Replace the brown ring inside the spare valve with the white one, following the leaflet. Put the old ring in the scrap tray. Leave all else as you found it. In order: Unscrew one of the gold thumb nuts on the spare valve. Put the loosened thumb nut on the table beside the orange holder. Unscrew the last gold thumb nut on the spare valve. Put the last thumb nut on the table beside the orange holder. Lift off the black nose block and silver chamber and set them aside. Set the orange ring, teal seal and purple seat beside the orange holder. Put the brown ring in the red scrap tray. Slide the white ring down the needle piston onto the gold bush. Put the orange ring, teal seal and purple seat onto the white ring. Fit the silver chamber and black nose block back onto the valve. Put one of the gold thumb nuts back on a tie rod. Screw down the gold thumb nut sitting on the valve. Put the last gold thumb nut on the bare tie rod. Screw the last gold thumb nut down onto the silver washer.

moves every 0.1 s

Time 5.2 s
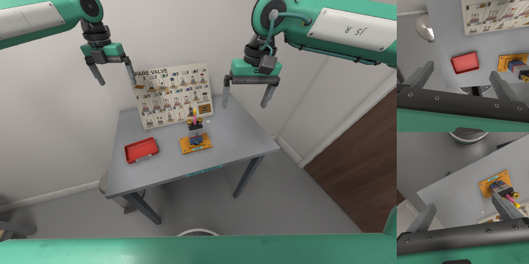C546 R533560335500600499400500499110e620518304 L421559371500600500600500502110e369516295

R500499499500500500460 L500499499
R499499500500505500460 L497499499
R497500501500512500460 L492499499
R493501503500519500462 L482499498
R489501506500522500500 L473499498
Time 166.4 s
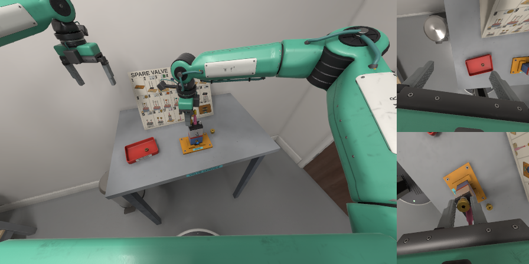C546 R487593353500600499493501600029e576523327 L401559370500600499600500502110e361520288

R501499496500440500500
R502499496500440500500e503514504
R503499497500440500500e503511503
R504500498500444500500
R503499499500465500500
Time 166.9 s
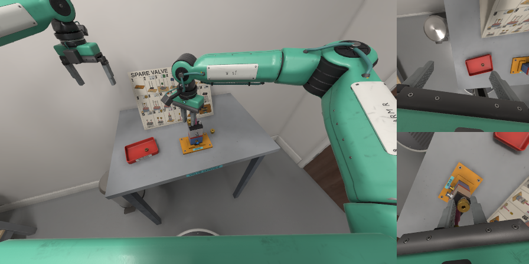C546 R488593352499600499408500540029e579529328 L401559370500600499600500502110e361520288

R502499499500487500500
hold
hold
R500499499500509500487
R500499499500520500500
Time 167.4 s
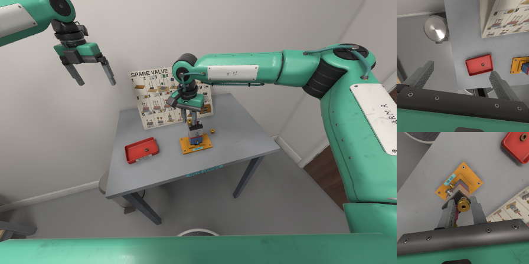C546 R488593352499600499406500534029e579530328 L401559370500600499600500502110e361520288

R499499500500536500500
R499499500500551500500e494490498
R499499501500559500500
R500499501501560500500
R500499501500560500500e494488497
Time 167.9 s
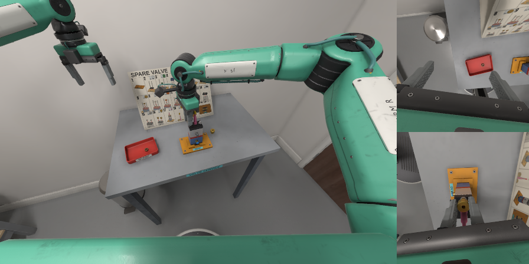C546 R487593353500600499468501595022e577525327 L401559370500600499600500502110e361520288

R501499502500560501500
R502499501500560500500
R502499501500556500500e494487496
R502499500500536500500
hold
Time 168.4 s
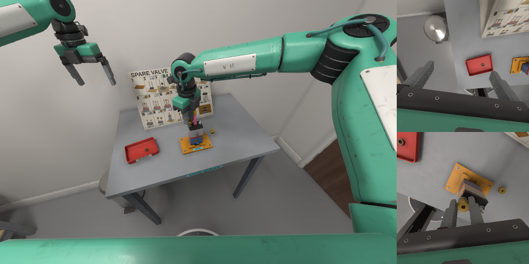C546 R487593354500600499560501580022e575518325 L401559370500600499600500502110e361520288

hold
hold
R501499498500492500510
R501499498501481500507
R500499497501464500500
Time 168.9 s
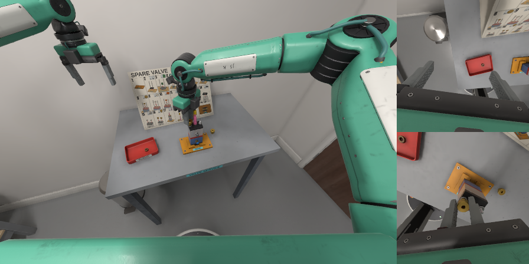C546 R487593354500600499551501586022e575519325 L401559370500600499600500502110e361520288

R500499497500448500500
R501499497500441499500
R501499496500440500500e502513504
R502500496500440500500
R503500496500440500500
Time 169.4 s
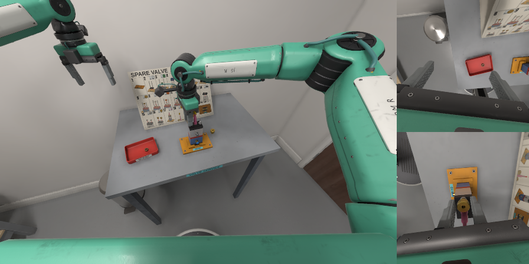C546 R487593352500600499451500587029e577526327 L401559370500600499600500502110e361520288

R503499497500440500500
R503499498500444500500
R502499499500465500500e500507502
R502500499500487500500
hold
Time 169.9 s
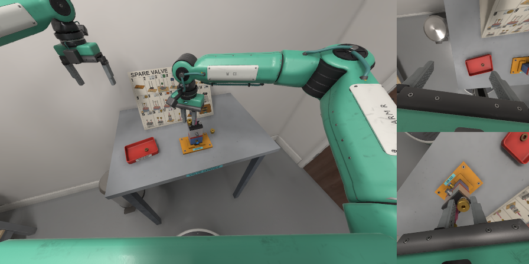C546 R488593352499600499404500529029e579530328 L401559370500600499600500502110e361520288

hold
R500499499500508500488
R500499499500519500500
R499499499500537500500
R499499500500552500500e494489498
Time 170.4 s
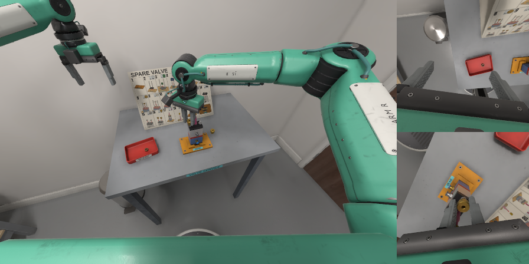C546 R488593352500600499417500556024e578529328 L401559370500600499600500502110e361520288

R499499501500559500500
R499499501500560500493
R500498501500560500504
R501498501501560500500e495487496
R502498501501560500500
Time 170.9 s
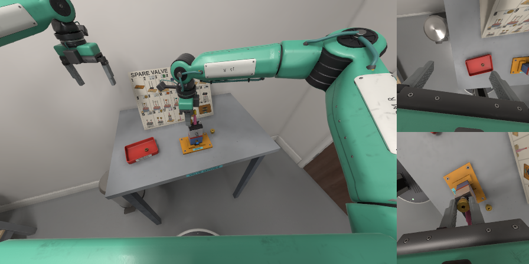C546 R487594353500600499512501599024e576522326 L401559370500600499600500502110e361520288

R502498501500556501500e495486495
R502498501500535500500
R501498500501513500500
R501498499
hold
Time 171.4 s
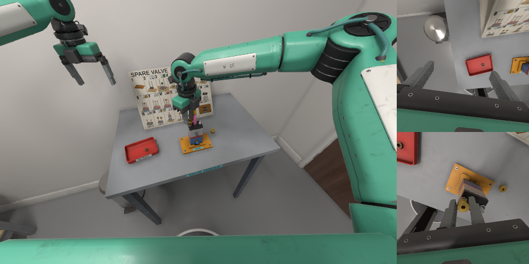C546 R487593354500600499562501579024e574518325 L401558370500600499600500502110e361520288

R501498499500499500510
R501498499500492500505
R501499498500481500500
R501500497500464500500
R500499497501449500500
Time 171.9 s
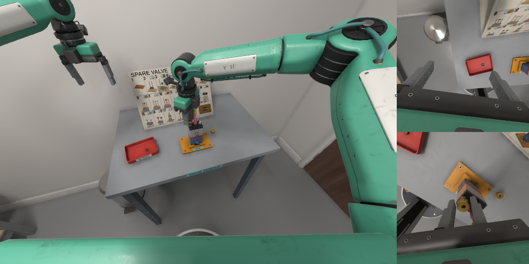C546 R487593353500600499536501593029e575520326 L401558370500600499600500502110e361520288

R501499496501441500500
R501500496500440499500e502512504
R502500496500440499500
R502499497500440500500
R503499497500440500500
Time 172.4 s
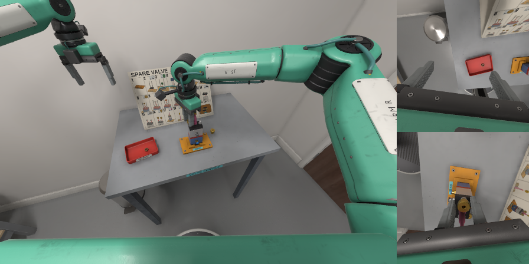C546 R487593352500600500433500574029e578527328 L401558370500600499600500502110e361520288

R504499498500444500500
R503499499500464500500
hold
hold
hold
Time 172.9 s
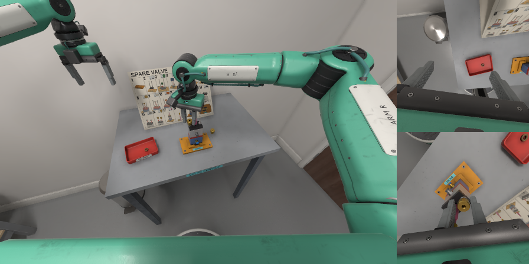C546 R488593352499600499404500529029e579531329 L401558370500600499600500502110e361520288

R500499499500508500488e496497500
R500499499500519500500
R500499499500537500500
R499499500500552500500e495490498
R499499500500558500500
